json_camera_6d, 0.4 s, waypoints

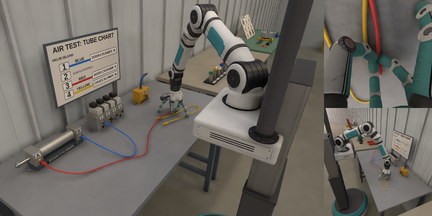R 73 20 1530, -3 87 48, 26 -46 85, 5, tips 0 -14 131, 89 -29 145, 8 1 136, -6 -6 132, -91 -29 145. Base. Camera 771, 3 -87 -49
{"arm": {"position": [0.073, 0.020, 1.530], "rotation": [-0.964, -0.153, 0.216, 0.263, -0.460, 0.848], "gripper": 0.005, "thumb": [0.000, -0.014, 0.131], "index": [0.089, -0.029, 0.145], "middle": [0.008, 0.001, 0.136], "ring": [-0.006, -0.006, 0.132], "little": [-0.091, -0.029, 0.145]}, "base": [0.000, 0.000, 0.000]}

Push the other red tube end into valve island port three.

{"arm": {"position": [0.073, 0.023, 1.530], "rotation": [-0.964, -0.152, 0.218, 0.264, -0.461, 0.847], "gripper": 0.003, "thumb": [0.000, -0.002, 0.122], "index": [0.088, -0.029, 0.145], "middle": [-0.008, -0.011, 0.120], "ring": [0.008, -0.012, 0.120], "little": [-0.089, -0.029, 0.145]}, "base": [0.000, 0.000, 0.000]}
